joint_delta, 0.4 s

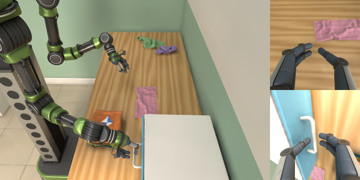R joints 31 -6 106 41 -46 135, 537 -395 882, 43 0 -90, -90 0 -43, 22, tips 0 -20 146, 12 19 146, -12 19 146. L joints 9 -14 126 43 -90 70, 473 194 932, 56 0 -83, -10 -99 -7, 15, tips 0 17 145, 12 -16 146, -12 -16 146. Torso joints 663. Base. Camera 582 -915 1765, -3 74 -67, 100 3 -1

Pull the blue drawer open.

R493511457516530476501t500500499i500500500m500500500 Lt500500500i500499500m500500500
